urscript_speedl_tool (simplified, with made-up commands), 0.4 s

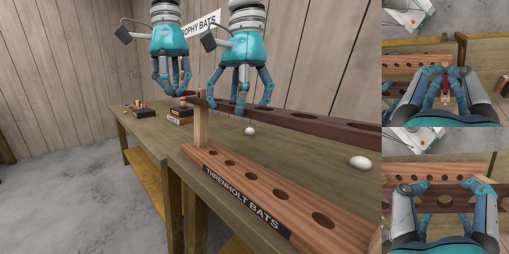R 96 55 288, -1 100 1, 18 -1 98, 79, tips 0 -45 123, 46 0 123, 0 47 123, -47 0 123. L -43 30 335, 4 100 4, -98 3 20, 8, tips 0 9 122, 9 0 121, 0 -13 123, -12 0 123. Base. Head 13 20. Camera 231, 0 34 94, 100 0 0

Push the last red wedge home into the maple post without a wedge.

right: speedl(in_tool([0.000, 0.000, 0.008, 0.00, 0.00, 0.00]), a=5)
right: rq_move(126)
right: set_thumb([0.000, 0.000, 0.000])
right: set_index([0.000, 0.000, 0.000])
right: set_middle([0.000, 0.000, 0.000])
right: set_ring([0.000, 0.000, 0.000])
left: speedl(in_tool([-0.005, -0.012, 0.010, -0.04, 0.05, 0.03]), a=5)
left: rq_move(255)
left: set_thumb([0.000, 0.000, 0.000])
left: set_index([0.000, 0.000, 0.000])
left: set_middle([0.000, 0.000, 0.000])
left: set_ring([0.000, 0.000, 0.000])
set_base([0.000, 0.000, 0.000])
set_head([0.00, 0.00])
